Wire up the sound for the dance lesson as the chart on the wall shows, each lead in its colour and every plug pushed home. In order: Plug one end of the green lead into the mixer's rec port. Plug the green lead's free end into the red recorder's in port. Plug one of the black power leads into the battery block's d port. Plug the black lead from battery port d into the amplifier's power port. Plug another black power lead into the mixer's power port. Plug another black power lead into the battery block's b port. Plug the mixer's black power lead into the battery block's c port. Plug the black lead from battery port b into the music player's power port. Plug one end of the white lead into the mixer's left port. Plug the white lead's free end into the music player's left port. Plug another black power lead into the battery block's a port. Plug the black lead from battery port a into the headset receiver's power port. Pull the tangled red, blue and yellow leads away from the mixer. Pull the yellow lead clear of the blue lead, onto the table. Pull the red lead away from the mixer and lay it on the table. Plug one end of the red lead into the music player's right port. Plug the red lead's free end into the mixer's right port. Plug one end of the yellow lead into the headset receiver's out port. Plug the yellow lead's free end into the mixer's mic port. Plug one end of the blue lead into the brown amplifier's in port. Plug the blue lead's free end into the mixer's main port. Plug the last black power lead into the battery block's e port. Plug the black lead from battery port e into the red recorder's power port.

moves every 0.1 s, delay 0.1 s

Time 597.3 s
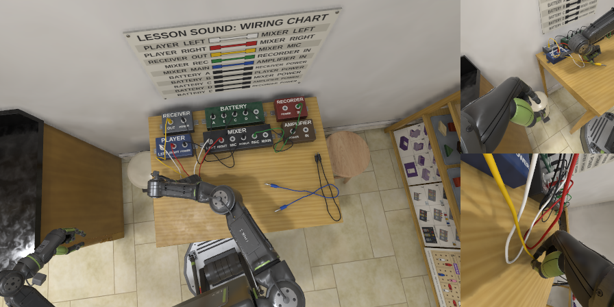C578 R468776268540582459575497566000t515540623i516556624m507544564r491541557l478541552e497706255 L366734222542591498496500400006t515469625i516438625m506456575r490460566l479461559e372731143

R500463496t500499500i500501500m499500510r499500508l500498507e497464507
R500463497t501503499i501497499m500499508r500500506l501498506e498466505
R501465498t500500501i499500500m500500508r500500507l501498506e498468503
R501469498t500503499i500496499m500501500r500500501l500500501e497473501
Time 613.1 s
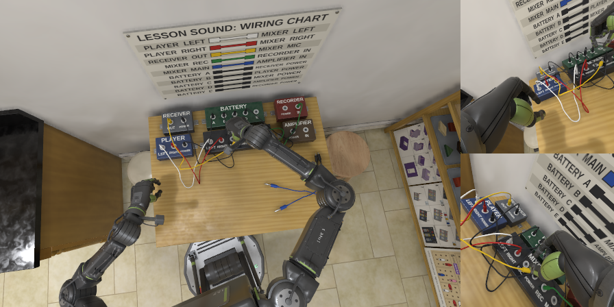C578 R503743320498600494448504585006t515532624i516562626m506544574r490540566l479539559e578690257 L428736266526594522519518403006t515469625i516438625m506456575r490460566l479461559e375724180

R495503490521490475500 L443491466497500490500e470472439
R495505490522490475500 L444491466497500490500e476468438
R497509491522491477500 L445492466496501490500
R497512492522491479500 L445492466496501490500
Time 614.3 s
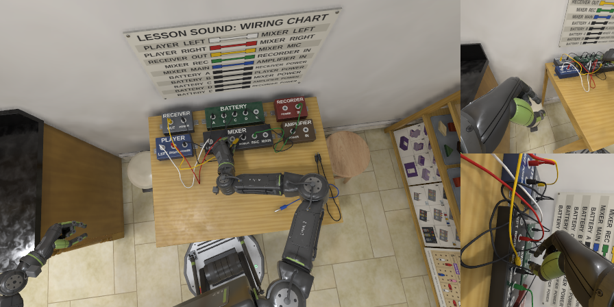C578 R502756316551562560426496567005t515533624i516562626m506544574r490540566l479539559e565698262 L368729229560579514521501402006t515469625i516438625m506456575r490460566l479461559e359687125

hold
L502499500500500500500
L502499500
hold
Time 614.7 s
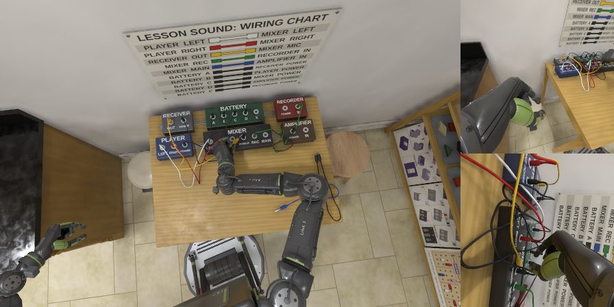C578 R502756316552562560426497567005t515533624i516562626m506544574r490540566l479539559e565698262 L368729229560579513521500402006t515469625i516438625m506456575r490460566l479461559e359687125

R502499500
R503499500
hold
hold
hold
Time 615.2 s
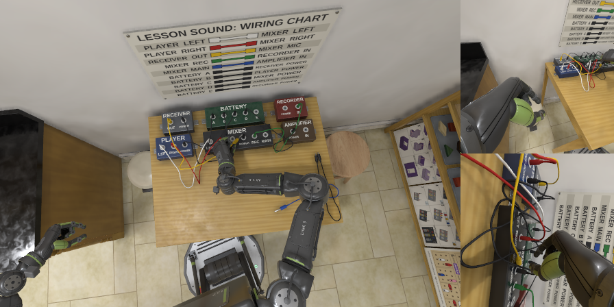C578 R502756316552562560426497567005t515533624i516562626m506544574r490540566l479539559e565698262 L368729229560579513521500402006t515469625i516438625m506456575r490460566l479461559e359687125

R502503500
R502507500
R503511500
R503512500
R502512500
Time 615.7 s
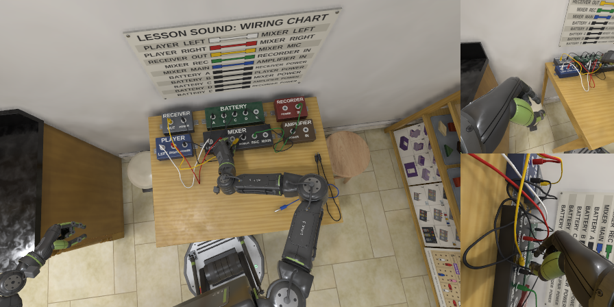C578 R503759316552562559426497568005t515533624i516562626m506544574r490540566l479539559e565700262 L368729229560579513521500402006t515469625i516438625m506456575r490460566l479461559e359687125

R502513500
R502512500
R501510499
R501507499i500499500
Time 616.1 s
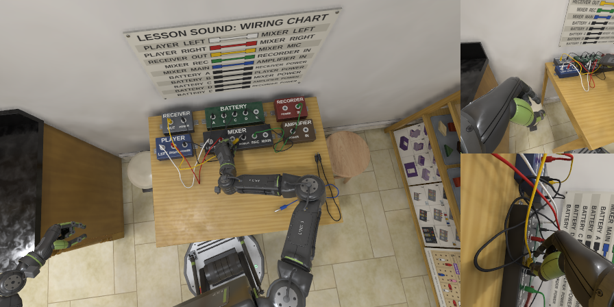C578 R503765317552562559426497568005t515533624i516562626m506544574r490540566l479539559e564703261 L368729229560579513521500402006t515469625i516438625m506456575r490460566l479461559e359687125

R501504499
hold
Ri500499500
hold
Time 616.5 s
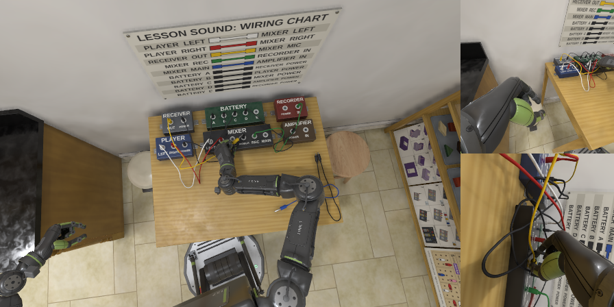C578 R503767317552562560426497567005t515533624i516562626m506544574r490540566l479539559e563704261 L368729229560579513521500402006t515469625i516438625m506456575r490460566l479461559e359687125

hold
hold
hold
R501501500e497498502
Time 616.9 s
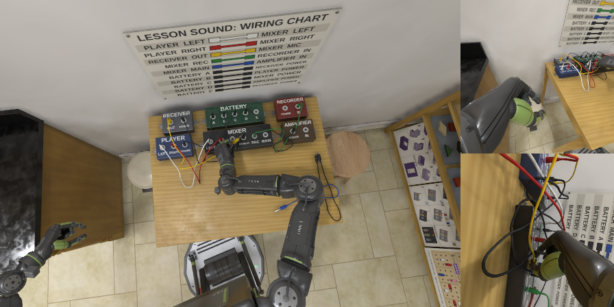C578 R503767317552562560426497567005t515533624i516561626m506544574r490540566l479539559e564704261 L368729229560579513521500402006t515469625i516438625m506456575r490460566l479461559e359687125

R501502499t500503501i501494500
R500501499
Rt500504500i501493499
Rt499506499i500493499
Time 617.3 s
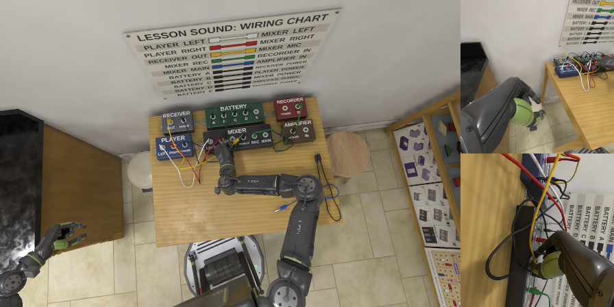C578 R503768317552562560426497567001t516535625i516557626m506544574r490540566l479539559e563704262 L368729229560579513521500402006t515469625i516438625m506456575r490460566l479461559e359687125

Rt499505500
Rt500505500i501495499
Rt500506500i501494499
Rt500502499
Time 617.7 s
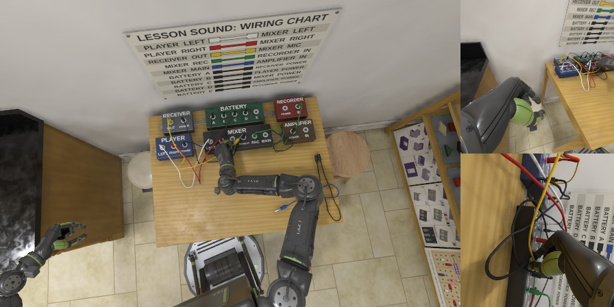C578 R503768317552562560426496567000t515538625i516554626m506544574r490540566l479539559e563704262 L368729229560579513521500402006t515469625i516438625m506456575r490460566l479461559e359687125

Ri501493498
Rt500509497i501493498
Rt500513496i501491497m500500498r500500498l500500498
Rm500500497r500500497
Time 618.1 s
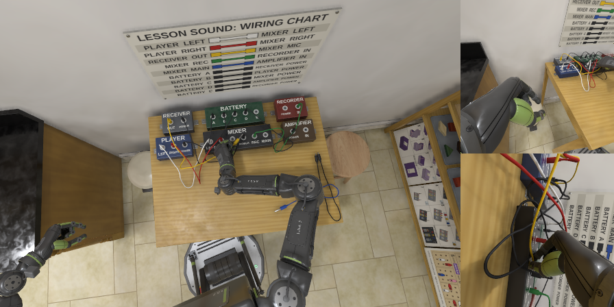C578 R503768317552562560426497567000t515536625i517552626m506544574r490540566l479539559e563704262 L368729229560579513521500402006t515469625i516438625m506456575r490460566l479461559e359687125

Rt500512497i501492497m500500497r500500497l500500497
Rm500500497r500500497
R500497498m500500497r500500497l501500498
R498494497t501513496i502491497m500500497r500500497l501501498
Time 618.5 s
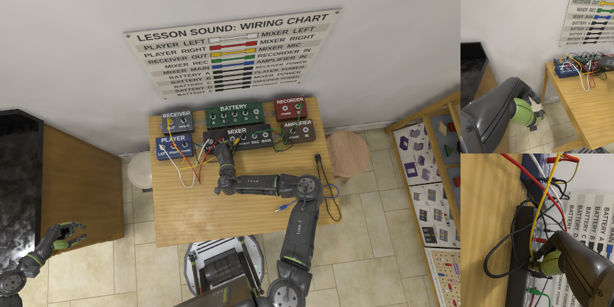C578 R503768317552562560426497567000t515537626i517552626m506544570r490540562l479539556e563704262 L368729229560579513521500402006t515469625i516438625m506456575r490460566l479461559e359687125

R496489496m500500497r500501498l500501498
R494484495m500500497r500501498l500501498
R496479496
R499476498t500514496i501490497m500501499r499501498l500501499
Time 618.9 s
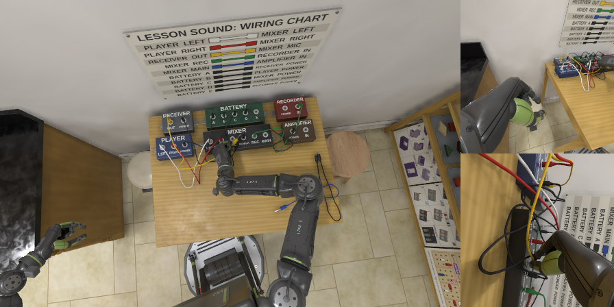C578 R501764315551562560426497567000t516537626i517552626m506544566r490541560l479540554e562702262 L368729229560579513521500402006t515469625i516438625m506456575r490460566l479461559e359687125

R501474500m500501499l500501499
R502474501i501489496e503485502
R502475501m500500499r500501499l500500499
R502477501i501489496
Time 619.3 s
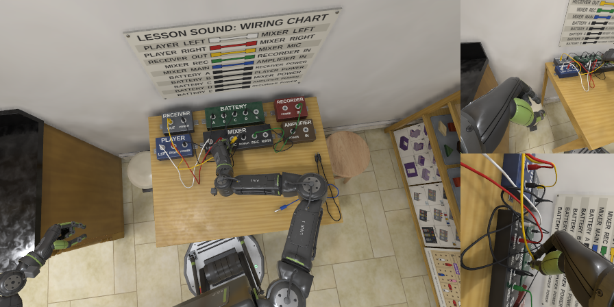C578 R500754315551562560426496567000t515539625i517553626m506545565r490541558l478542553e564697263 L368729229560579513521500402006t515469625i516438625m506456575r490460566l479461559e359687125

R502484501i502488496
R501493500l501500500
R501498499m500500501r500500501
hold
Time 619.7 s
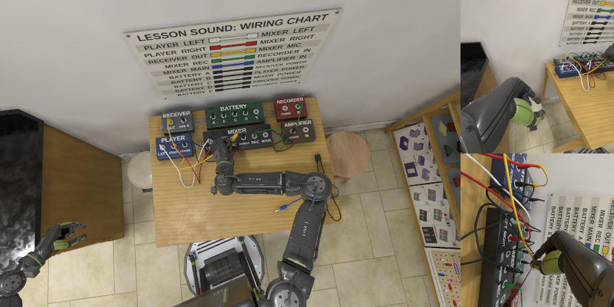C578 R500747315551562559426497567000t515539625i516554626m506545564r490542557l478541552e565694263 L368729229560579513521500402006t515469625i516438625m506456575r490460566l479461559e359687125

hold
R504496503502502498500 L506497503500501501500
R508493509503504497500l500500501 L512495509501501503500
R512494516504507495500 L518496515502502504500
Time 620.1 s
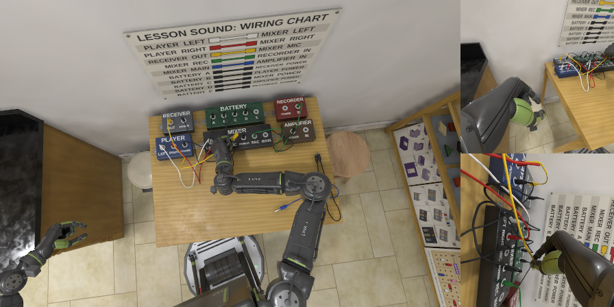C578 R501746316554560559428497569000t515539625i516554626m506545565r490542558l479541552e565694263 L369729230560579513520501402006t515469625i516438625m506456575r490460566l479461559e359688126

R517498521506511492500 L524497520503503505500
R519502524507512490500 L530499526503504506500
R519504525507512489500 L535501531504504507500
R517505521505510491500e481503505 L538502533505505507500
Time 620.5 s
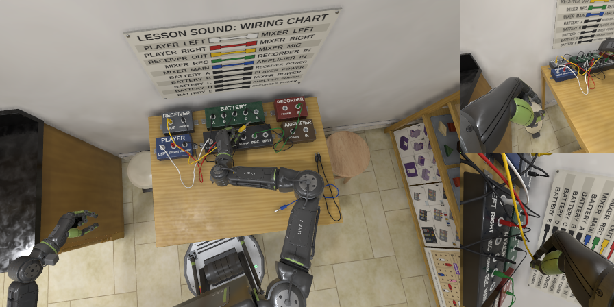C578 R509745326569547554439499579000t515539625i516554626m506545565r490542558l478541553e560695264 L379729240554583513515506401006t515469625i516438625m506456575r490460566l479461559e358697133

R514504516504508493500m500500501l500499500 L540501534505505508500
R509498509501505499500r500500501 L540502534506505508500
R503492502496503506500l501499501 L541503534506505508500
R500487499492503513500m500499501 L540504534506505507500
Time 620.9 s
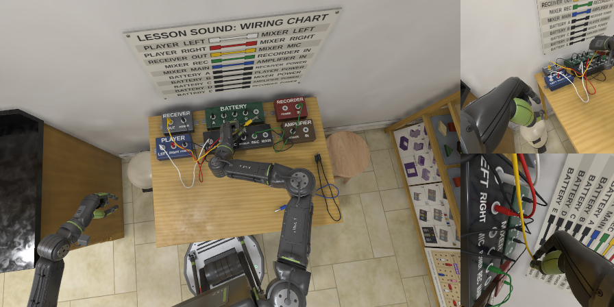C578 R513746332578541547448500585000t515539625i516554626m506545566r490542559l478541553e555696266 L396731256545588515506514401006t515469625i516438625m506456575r490460566l479461559e360708149

R499487498490503518500 L540504534506505507500
R499487498487503523500 L540505535506505507500
R499488498485504527500r500499500 L539505535507505507500e518512541
R499489498484504529500 L539506534507505507500
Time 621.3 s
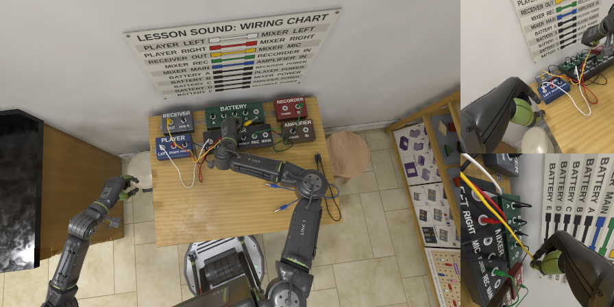C578 R512742331563570534452500588000t515539625i516554626m506544567r490542559l479540554e561693264 L413733272537591519496522403006t515469625i516438625m506456575r490460566l479461559e366717168

R499491498485504530500e521494492 L539506533507505506500
R499493498485505531500m500500501 L539506533507505506500
R499494498485505532500t501513496 L538507533507505506500
R499496497485504532500t501514495i502486495 L538508534508505506500
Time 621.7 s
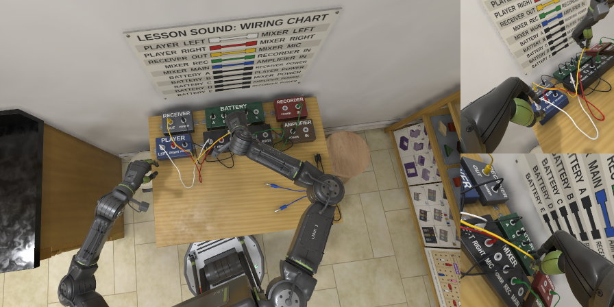C578 R510740329525596512458500591000t515539625i516554626m506544567r490541559l479540554e571690261 L429736288530592526486531406006t515469625i516438625m506456575r490460566l479461559e376721185

R500498497486504532500t501515495i502485495m500501499r500501499 L538508533508505506500
R500501497487505531500t502516494i503484494m500501498l500501499 L538509533508505505500
R499504497488505530500t502518494i503483494m500501498r500501498 L536509533508505505500
R498506497490504528500t502519493i503482493m500500498l500501498 L535510532508504505500
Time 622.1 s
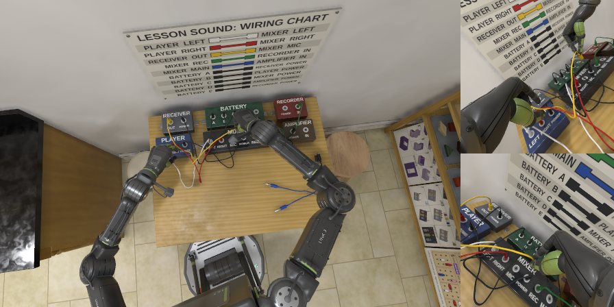C578 R508740328479597492464500593000t515539625i516553626m506545566r490542559l479541553e580693255 L446741304525591533475539411006t515469625i516438625m506456575r490460566l479461559e389723199

R499508497492503524500i503481493m500500498r500501498 L534511530508504504500
R499510497494503519500t501520493m500500498e505510494 L530512527507504504500
R499511497495502514500 L525512523506503503500
R499511497497501509500m500500499l500500499 L518512517505502502500
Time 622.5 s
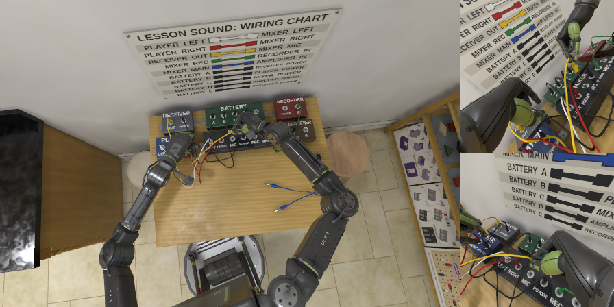C578 R506744327447583483469500595000t516538626i518552626m506545564r490543557l478541552e584699251 L461746317521589541466546418006t515469625i516438625m506456575r490460566l479461559e404723210

R499512497498501505500r499500499 L512512511504502501500
R499507498499501503500 L505508505
R499502498 L501503501501500500500
R499499498
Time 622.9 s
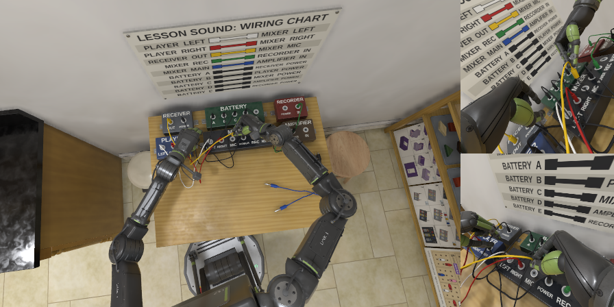C578 R506748327441579482470500595000t515538626i517552626m506545563r490543556l478541551e584702250 L466750322520587544464548420006t515469625i516438625m506456575r490460566l479461559e412722214

hold
hold
hold
R499498498
R498498497 L500498498
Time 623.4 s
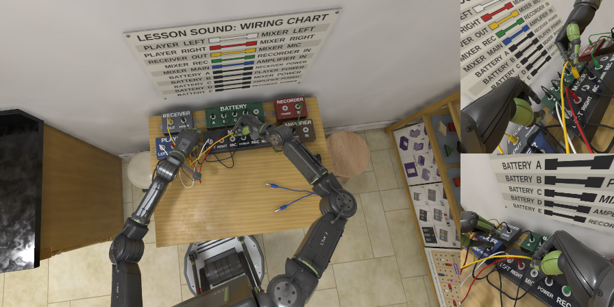C578 R506748327441579482470500595000t515538626i517552626m506545563r489543556l478541551e584702250 L466750322520587544464549420006t515469625i516438625m506456575r490460566l479461559e412722214

hold
R498498498
L499498498
hold
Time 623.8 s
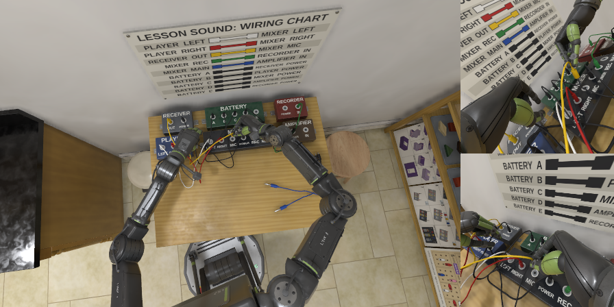C578 R506748326441579482470500595000t515538626i517552626m506545563r489543556l478541551e584702250 L466750322520587544464549420006t515469625i516438625m506456575r490460566l479461559e412722214

hold
hold
hold
hold
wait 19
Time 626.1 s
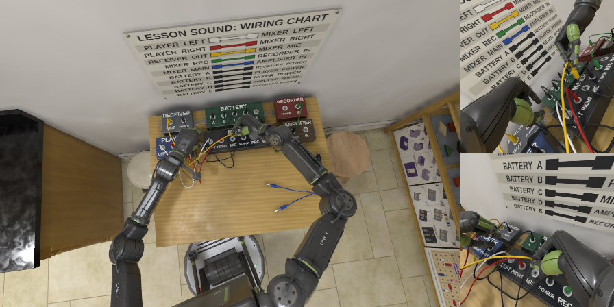C578 R505748326441579482470500595000t515538626i517552626m506545563r489543556l478541551e584702250 L465750322520587544464549420006t515469625i516438625m506456575r490460566l479461559e412722214

hold
hold
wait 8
R500499497 L504499493500496500500
R500500496 L508499488500492500500
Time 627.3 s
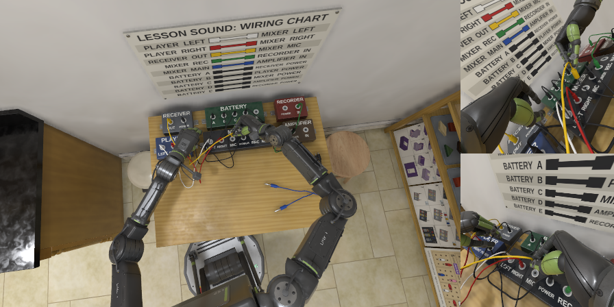C578 R505748326441579482470500595000t515538626i517552626m506545563r489543556l478541551e584702250 L465750322520587544465549420006t515469625i516438625m506456575r490460566l479461559e412722214

R500501496 L512498483500488500500e514521490
R500501496 L514498480500484500500e517521490
R499500496 L517498477500481500500e520519491
R499500496 L519498475501479500500e522514494
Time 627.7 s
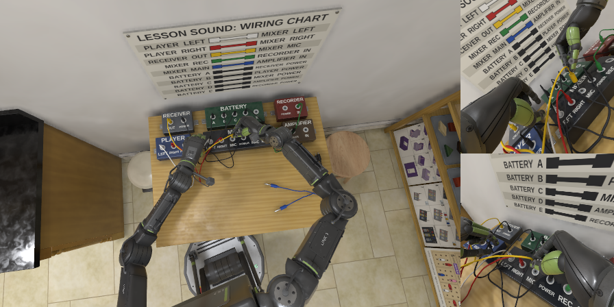C578 R506749325441579482470500595000t515538626i517552626m506545563r489543556l478541551e585702250 L471750315511588547481548414006t515469625i516438625m506456575r490460566l479461559e417731209

R500500497 L519497476501480500500e522507498
R500501497 L516498479500482500500e520501502
R500500497 L512499483500486501500e515497505
R499500497 L509498487500490501500e510495507
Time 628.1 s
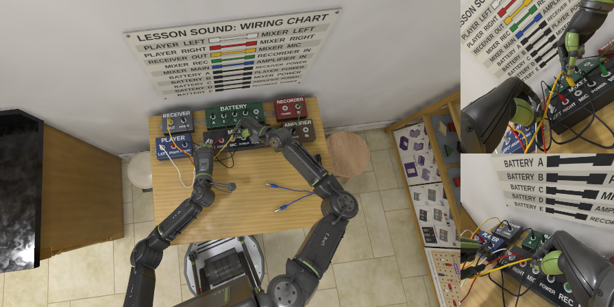C578 R506750324441579482470500595000t515538626i517552626m506545563r489543556l478541551e585702249 L478750306498587549506549413006t515469625i516438625m506456575r490460566l479461559e425735207

L505498493500494500500e506495505
hold
hold
hold
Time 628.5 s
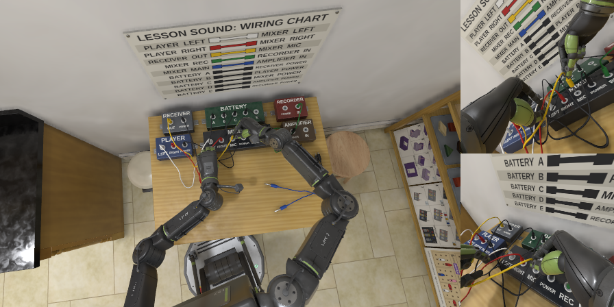C578 R506750324441579482470500595000t515538626i517552626m506545563r489543556l478541551e585702249 L480750304494587548512549414006t515469625i516438625m506456575r490460566l479461559e428734209

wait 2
R501501499
R501503499
R500503499
R500501499
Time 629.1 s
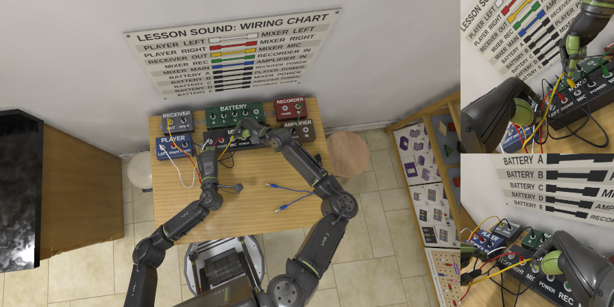C578 R506751324441579482470500595000t515538626i517552626m506545563r489543556l478541551e585703249 L480750304494587548512549413006t515469625i516438625m506456575r490460566l479461559e428734209

R500501499
R499502499
R497503501
R496502504
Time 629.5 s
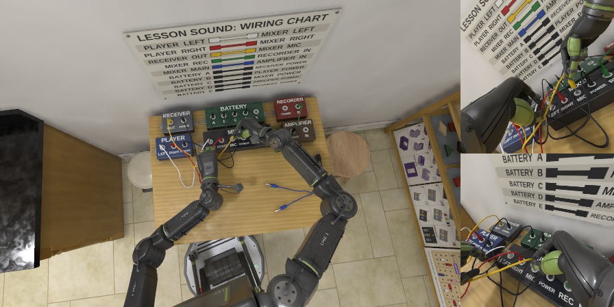C578 R506753325441579482470500595000t515538626i517552626m506545563r489543556l478541551e585703249 L480750304494587548512549413006t515469625i516438625m506456575r490460566l479461559e428734209

R497501503 L499499498
hold
hold
hold
hold
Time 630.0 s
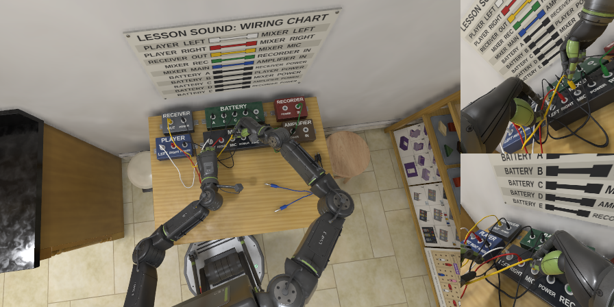C578 R505754326441579482470500595000t515538626i517552626m506545563r489543556l478541551e583705250 L480750304494587548512549413006t515469625i516438625m506456575r490460566l479461559e428734209

R499501499
R499503499
R499505498
R499505498t501518494i502484494
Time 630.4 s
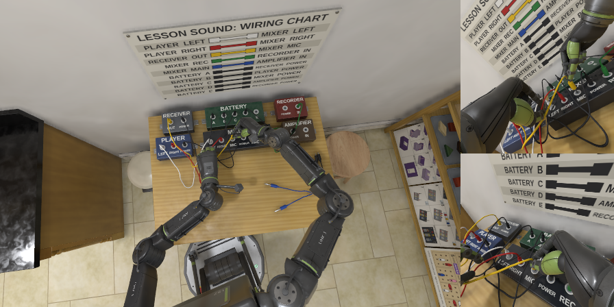C578 R505755326441579482470500595000t515538626i517552626m506545563r489543556l478541551e583705250 L480750304494587548512549413006t515469625i516438625m506456575r490460566l479461559e428734209

R499506498t500513496i501490496m500500501r500500501l501500501
R499507498m500500502r500499502l501500502
R500509498i501489496m500499503r500499503l501499503
R500508498m500499503
